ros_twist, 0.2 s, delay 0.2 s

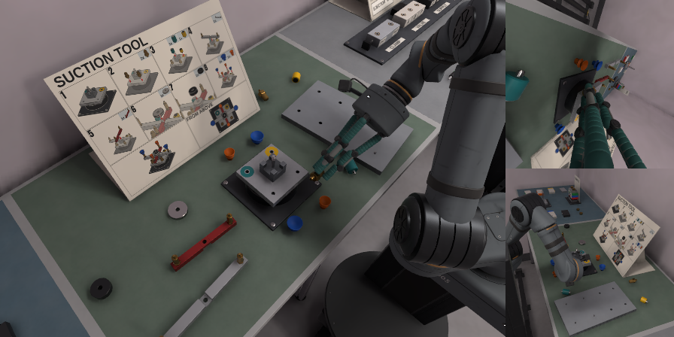R 146 -327 80, 79 -13 -59, 39 86 34, 19. Camera 550 -136 675, -41 -41 -82, -71 70 0

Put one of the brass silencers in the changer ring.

twist: {linear: {x: 0.008, y: -0.010, z: 0.157}, angular: {x: -0.84, y: 0.32, z: 0.39}}
gripper: {position: 0.000}
